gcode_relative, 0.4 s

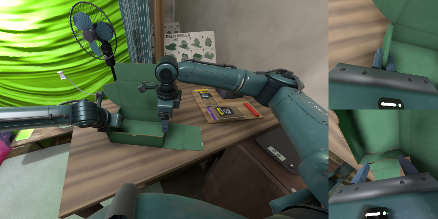R 433 -111 84, 1 0 -100, 95 -32 1, 80. L 520 85 33, 56 -21 -80, -36 -93 -1, 9. Base. Head -14 41. Camera 106 -20 437, 73 -19 -66, -25 -97 0

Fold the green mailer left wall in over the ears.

T1 G91 G1 X1.2 Y0.1 Z4.1 A0.2 B-0.2 C-0.1 S80.8
T2 G91 G1 X0.0 Y-1.6 Z11.1 A-1.0 B0.1 C-0.8 S0.5
